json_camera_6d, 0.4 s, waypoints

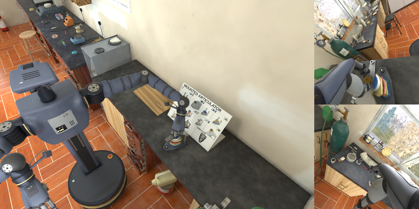R -434 395 739, 1 69 73, 64 56 -54, 96, tips 15 -12 123, 21 106 124, 4 106 125, -13 107 122, -28 104 102. L 118 190 1187, 1 69 72, 31 -69 65, 14, tips 7 -31 123, 26 -57 125, 6 -63 125, -10 -43 56, -22 -42 51. Base. Camera 1973, -1 -69 -73
{"right": {"position": [-0.434, 0.395, 0.739], "rotation": [0.771, -0.467, 0.433, 0.637, 0.555, -0.535], "gripper": 0.096, "thumb": [0.015, -0.012, 0.123], "index": [0.021, 0.106, 0.124], "middle": [0.004, 0.106, 0.125], "ring": [-0.013, 0.107, 0.122], "little": [-0.028, 0.104, 0.102]}, "left": {"position": [0.118, 0.190, 1.187], "rotation": [-0.952, -0.216, 0.217, 0.306, -0.691, 0.655], "gripper": 0.014, "thumb": [0.007, -0.031, 0.123], "index": [0.026, -0.057, 0.125], "middle": [0.006, -0.063, 0.125], "ring": [-0.010, -0.043, 0.056], "little": [-0.022, -0.042, 0.051]}, "base": [0.000, 0.000, 0.000]}

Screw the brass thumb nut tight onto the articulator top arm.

{"right": {"position": [-0.433, 0.395, 0.739], "rotation": [0.771, -0.467, 0.433, 0.637, 0.555, -0.535], "gripper": 0.096, "thumb": [0.015, -0.012, 0.123], "index": [0.021, 0.106, 0.124], "middle": [0.004, 0.106, 0.125], "ring": [-0.013, 0.107, 0.122], "little": [-0.028, 0.104, 0.102]}, "left": {"position": [0.118, 0.192, 1.188], "rotation": [-0.986, -0.112, 0.121, 0.165, -0.714, 0.680], "gripper": 0.000, "thumb": [0.027, -0.066, 0.106], "index": [0.020, -0.041, 0.117], "middle": [0.006, -0.047, 0.119], "ring": [-0.010, -0.043, 0.056], "little": [-0.021, -0.041, 0.051]}, "base": [0.000, 0.000, 0.000]}
